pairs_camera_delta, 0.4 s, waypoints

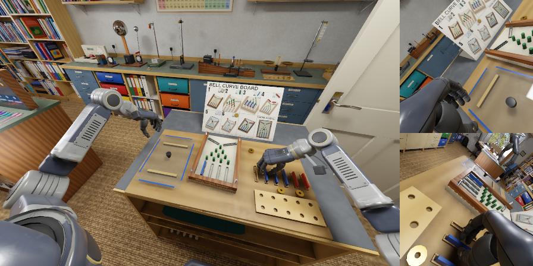R 293 172 606, -4 75 66, -98 -17 14, 11, tips 15 33 124, 24 60 125, 6 60 125, -10 40 66, -22 40 59. L -218 -5 641, 0 76 65, -60 52 -61, 39, tips 15 -20 124, 21 -74 125, 4 -74 125, -12 -74 122, -28 -76 109. Base. Camera 565, 0 -76 -65

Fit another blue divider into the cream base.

R: position x=+0 y=+4 z=+4 grip=-11 thumb thumb_x=+0 thumb_y=+6 thumb_z=+0 index index_x=+0 index_y=-10 index_z=+0 middle middle_x=+0 middle_y=-8 middle_z=+0 ring ring_x=+0 ring_y=+0 ring_z=+0 little little_x=+0 little_y=+0 little_z=+0 | L: position x=+0 y=+0 z=+0 grip=+1 thumb thumb_x=+0 thumb_y=+0 thumb_z=+0 index index_x=+0 index_y=+0 index_z=+0 middle middle_x=+0 middle_y=+0 middle_z=+0 ring ring_x=+0 ring_y=+0 ring_z=+0 little little_x=+0 little_y=-1 little_z=+0 | base forward=+0 left=+0 turn_left=+0.0
